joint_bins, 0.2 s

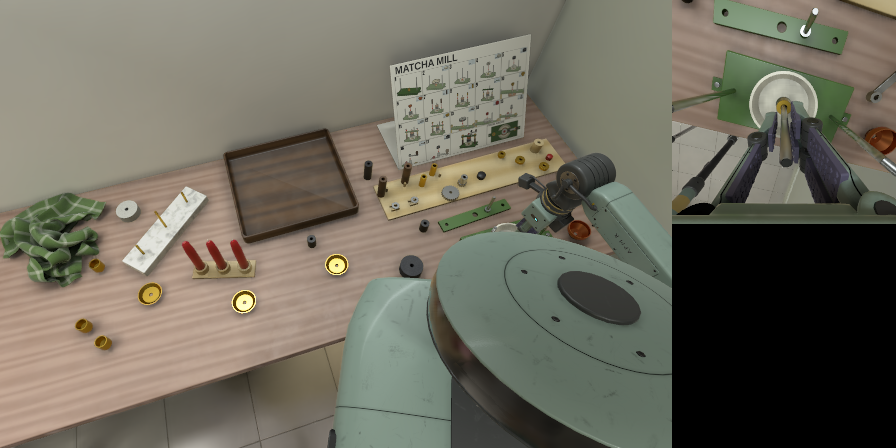R joints 101 106 -71 129 -65 87 -9, 537 -164 95, 9 7 -99, 66 -75 1, 15. Torso joints 613. Base. Camera 6 184 941, 50 8 -86, 15 -99 -1

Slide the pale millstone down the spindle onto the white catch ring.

127 133 140 118 142 138 125 32 128 128 128 128
